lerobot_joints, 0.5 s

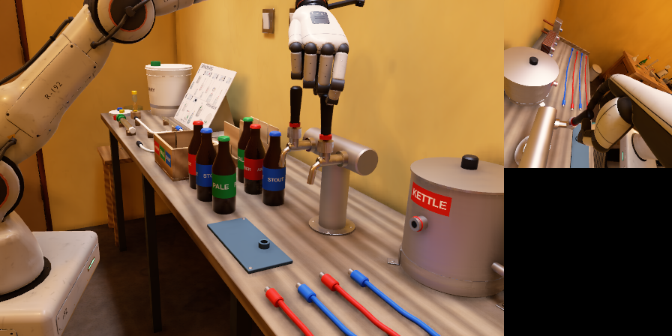R joints -28 37 46 -93 145 51, 656 177 307, 1 0 -100, 1 -100 0, 12, tips 24 43 154, 25 87 156, 9 64 89, -15 61 79, -31 59 72. Torso joints 412. Base. Camera 449 -704 467, 7 95 -31, 100 -6 1
{"j1.pos": -28.4, "j2.pos": 36.9, "j3.pos": 46.1, "j4.pos": -93.1, "j5.pos": 145.4, "j6.pos": 51.1, "grip.pos": 8, "thumb_x.pos": 24.2, "thumb_y.pos": 42.6, "thumb_z.pos": 154.3, "index_x.pos": 25.1, "index_y.pos": 86.8, "index_z.pos": 156.3, "middle_x.pos": 9.2, "middle_y.pos": 64.1, "middle_z.pos": 88.9, "ring_x.pos": -14.6, "ring_y.pos": 61.3, "ring_z.pos": 79.4, "little_x.pos": -31.1, "little_y.pos": 59.3, "little_z.pos": 71.9, "t1.pos": 412.0, "forward.pos": 0.0, "left.pos": 0.0, "turn_left.pos": 0.0}

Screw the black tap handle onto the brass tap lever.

{"j1.pos": -28.9, "j2.pos": 29.6, "j3.pos": 57.7, "j4.pos": -80.6, "j5.pos": 125.9, "j6.pos": 56.2, "grip.pos": 14, "thumb_x.pos": 23.3, "thumb_y.pos": 37.1, "thumb_z.pos": 154.3, "index_x.pos": 24.0, "index_y.pos": 92.9, "index_z.pos": 156.4, "middle_x.pos": 9.3, "middle_y.pos": 63.3, "middle_z.pos": 89.7, "ring_x.pos": -14.9, "ring_y.pos": 61.7, "ring_z.pos": 79.0, "little_x.pos": -30.3, "little_y.pos": 58.8, "little_z.pos": 72.3, "t1.pos": 411.9, "forward.pos": -0.1, "left.pos": 0.0, "turn_left.pos": 0.0}
